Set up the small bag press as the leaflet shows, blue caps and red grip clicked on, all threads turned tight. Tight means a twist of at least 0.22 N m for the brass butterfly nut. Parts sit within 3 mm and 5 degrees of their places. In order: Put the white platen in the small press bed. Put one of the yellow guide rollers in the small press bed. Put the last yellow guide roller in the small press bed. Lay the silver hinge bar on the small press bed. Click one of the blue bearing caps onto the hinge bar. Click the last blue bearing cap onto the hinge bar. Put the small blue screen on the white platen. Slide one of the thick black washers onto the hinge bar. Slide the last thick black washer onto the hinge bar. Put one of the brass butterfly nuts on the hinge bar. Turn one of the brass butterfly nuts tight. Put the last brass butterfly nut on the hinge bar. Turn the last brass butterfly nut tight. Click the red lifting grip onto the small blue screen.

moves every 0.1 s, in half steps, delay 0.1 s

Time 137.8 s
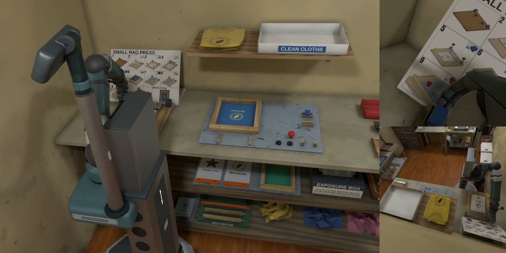C535 R384735673480598506523498597035t517521624i521571625m504571626e394640565

Rt499498500i500502500m500503500
hold
R500490500
R500470500503500499500
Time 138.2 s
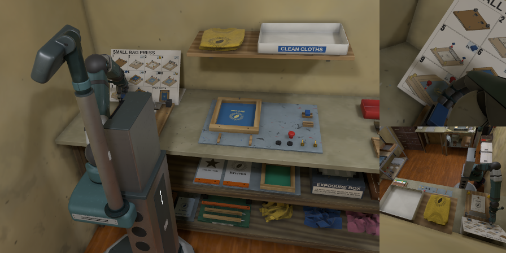C535 R385735673480598506523498597044t516517624i521576625m504576626e394640565

R511456497507500499500t499500500
R530450486513500496500
R555456477518500491500
R576468467517502489500
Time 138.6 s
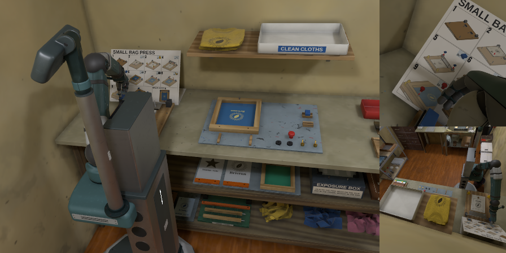C535 R387728672482598511523493597043t515517624i521576625m504576626e395636560

R589480463516502486500
R594484461515502483500
R594488458514502482500
R588492456512504481500
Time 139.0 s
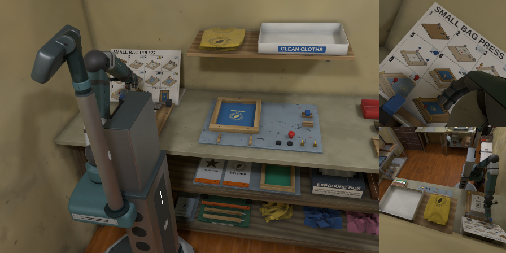C535 R405722665492597524523479595044t515517624i521576625m504576626e400630551

R579498455511504483500
R570500460508504484500
R559498465507504486500
R549500471506504488500
